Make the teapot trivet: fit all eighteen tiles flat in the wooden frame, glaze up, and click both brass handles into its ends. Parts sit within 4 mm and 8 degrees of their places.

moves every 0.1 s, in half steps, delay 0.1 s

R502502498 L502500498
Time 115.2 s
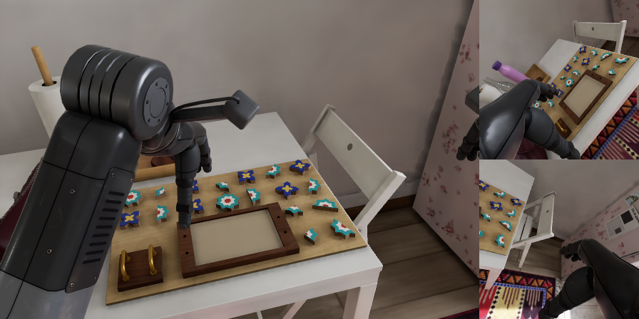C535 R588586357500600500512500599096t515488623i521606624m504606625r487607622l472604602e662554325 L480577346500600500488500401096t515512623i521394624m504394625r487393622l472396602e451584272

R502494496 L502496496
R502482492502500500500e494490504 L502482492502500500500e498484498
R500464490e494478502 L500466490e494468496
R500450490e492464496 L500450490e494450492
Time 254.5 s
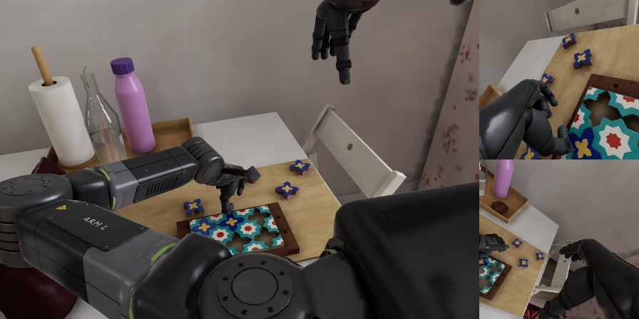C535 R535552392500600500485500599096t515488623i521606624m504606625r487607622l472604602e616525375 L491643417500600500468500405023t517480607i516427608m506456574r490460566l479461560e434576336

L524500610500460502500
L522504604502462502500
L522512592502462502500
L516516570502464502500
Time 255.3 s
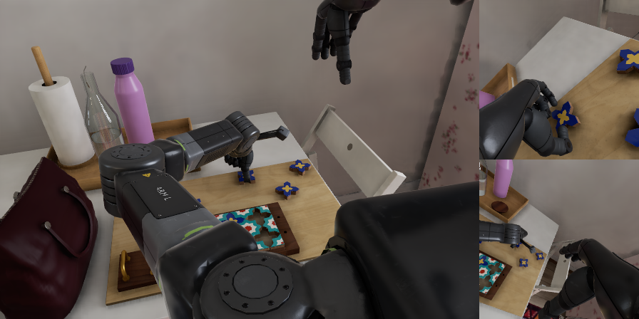C535 R535552392500600500485500599096t515488623i521606624m504606625r487607622l472604602e615525375 L496647445500600499510499401023t517480607i516427608m506456574r490460566l479461560e455581356

L500502498502500502500
hold
hold
L500508498
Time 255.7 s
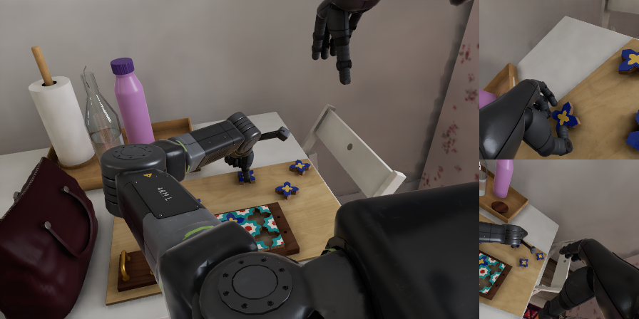C535 R535552392500600500485500599096t515488623i521606624m504606625r487607622l472604602e615525375 L496647445500600500511500401023t517480607i516427608m506456574r490460566l479461560e456581357

L500518498e504500502
L500522498
L502516498
L502510498
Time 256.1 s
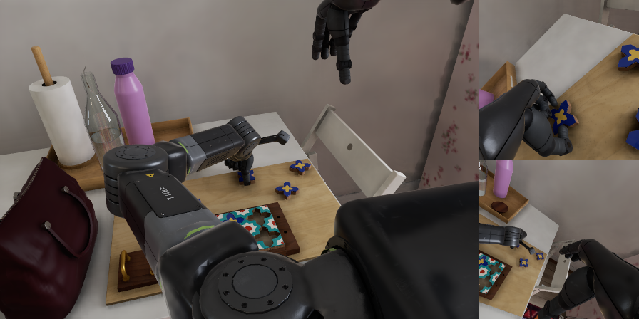C535 R535552392500600500485500599096t515488623i521606624m504606625r487607622l472604602e615525375 L496650445500600500511500401023t517480607i516427608m506456574r490460566l479461560e456581357

hold
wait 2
Lt501495500i501505500
hold
Li501506500
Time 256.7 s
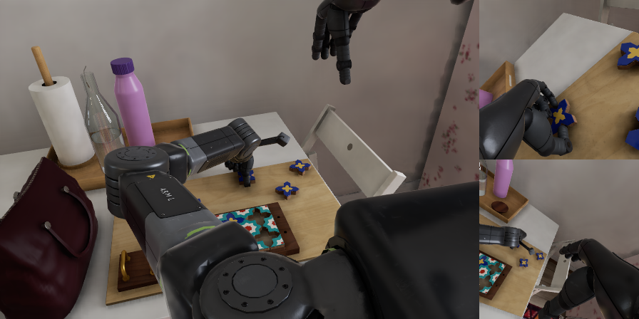C535 R535552392500600500485500599096t515488623i521606624m504606625r487607622l472604602e615525375 L496651445500600500511500401020t517477607i517429608m506456574r490460566l479461560e457582357

Lt499502500i500505500
Lt499501499i500502498
Lt500497499i501503498m500500497r500499498l500499498
L502496498t500495498r500500497l501500497
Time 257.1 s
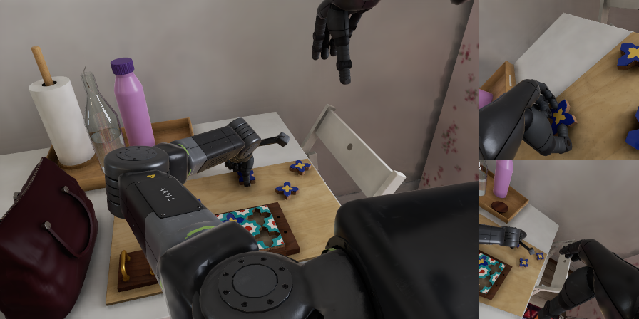C535 R535552392500600500485500599096t515488623i521606624m504606625r487607622l472604602e615525375 L496651445500600500511500401018t517478606i517433608m506456574r490460566l479461560e457582357

L502488498t501494499i501504499m500500497r500500497l501500497
L502476496500502500500i500505498m500500497r500500497l501499497
L502468490500506500500m500500497r500500497l501500497
L504462474500516500500m500500497r500500497l500500498
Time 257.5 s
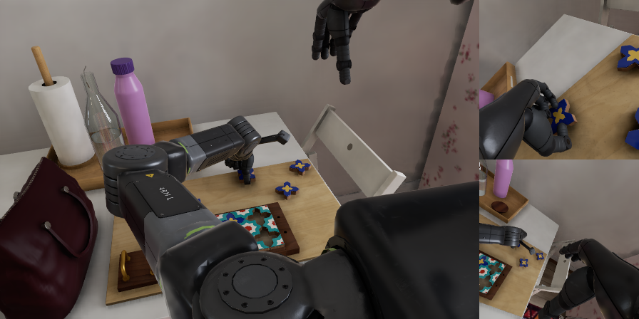C535 R535552392500600500485500599096t515488623i521606624m504606625r487607622l472604602e615525375 L496649445500600500510500401017t517476607i517432608m506456570r490460562l479461556e456581357

L508460452500528500500t500496498m500500497r500500497l500500498
L512466424500536500500t500497498i501504499m500500497l500499498
L516482402500538500500m500500497r499499498e436480448
L518494386500540500500i501505498m500499498l500499499e436482442
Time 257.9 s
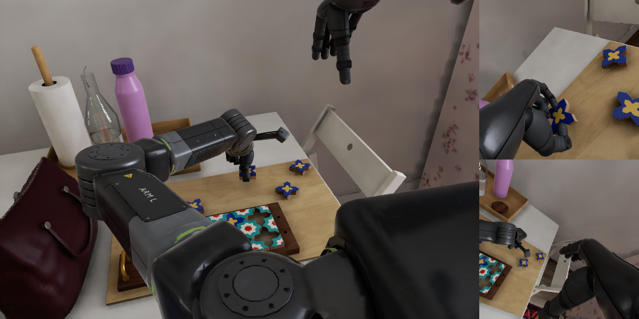C535 R535552392500600500485500599096t515488623i521606624m504606625r487607622l472604602e616525375 L497641436499600500494500400017t517476607i517432608m506456566r491460559l479460553e448577351

L520500380498540498500t500496498i501506498m500499498e442488440
L518504388498540498500r500499499l500499499e450490442
L518510400498540500500l500499499e460496448
L514514424498536500500r500499499e472498462
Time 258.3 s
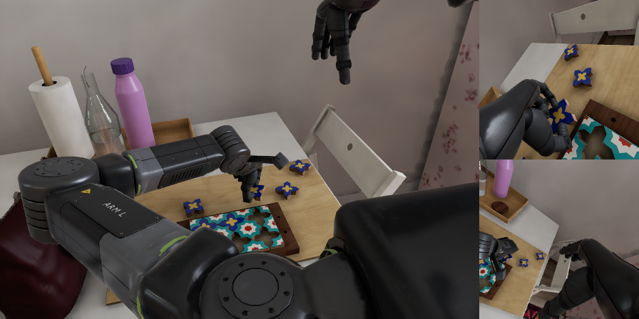C535 R535552392500600500485500599096t515488623i521606624m504606625r487607622l472604602e615525375 L501640411500600501464501407017t517476607i517432608m506455563r490459557l478459552e434575336

L510514446498530500500
L506512470498520500500
L504506488500510500500m500500499r500499499
hold
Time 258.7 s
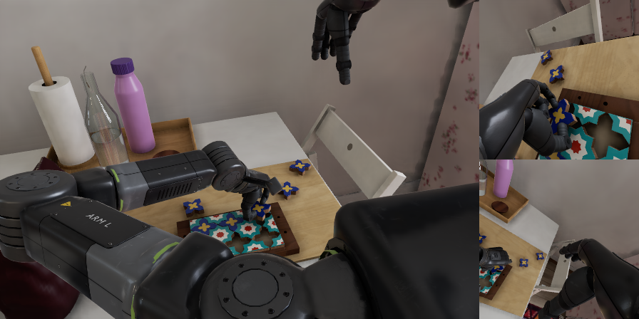C535 R535552392500600500485500599096t515488623i521606624m504606625r487607622l472604602e615526375 L503643402500600500447500415017t517476607i517432608m506455563r490458557l478458551e431575333

hold
L500504498500504498500
L500508496502508498500
L500510496
